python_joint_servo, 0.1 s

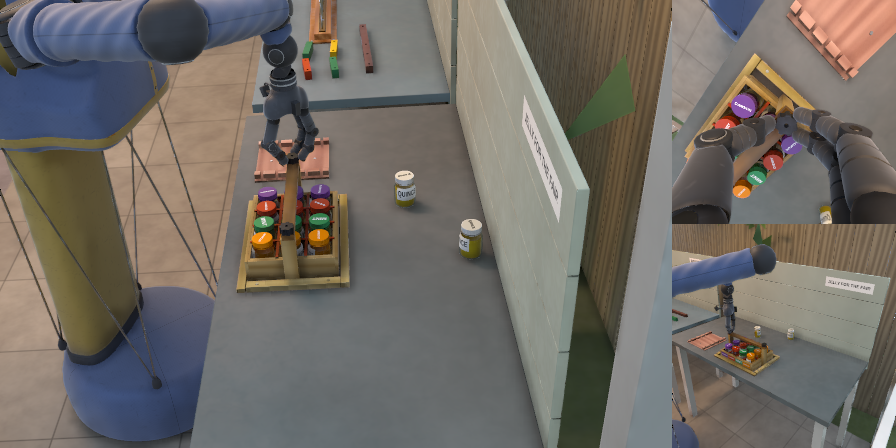R joints 108 31 -110 127 -73 6 130, 579 -90 160, -1 0 -100, 59 81 -1, 22, tips 0 -22 177, 15 21 177, -15 22 178. Torso joints 695. Base. Camera 1214 -1734 1185, -25 78 -58, 96 27 -6
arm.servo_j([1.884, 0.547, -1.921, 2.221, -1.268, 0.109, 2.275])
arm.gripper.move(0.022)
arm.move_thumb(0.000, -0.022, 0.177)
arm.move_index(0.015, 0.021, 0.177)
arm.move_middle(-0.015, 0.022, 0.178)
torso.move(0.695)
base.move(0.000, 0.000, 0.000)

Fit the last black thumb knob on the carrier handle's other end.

arm.servo_j([1.868, 0.553, -1.903, 2.221, -1.281, 0.104, 2.683])
arm.gripper.move(0.025)
arm.move_thumb(0.000, -0.024, 0.177)
arm.move_index(0.015, 0.024, 0.177)
arm.move_middle(-0.015, 0.025, 0.178)
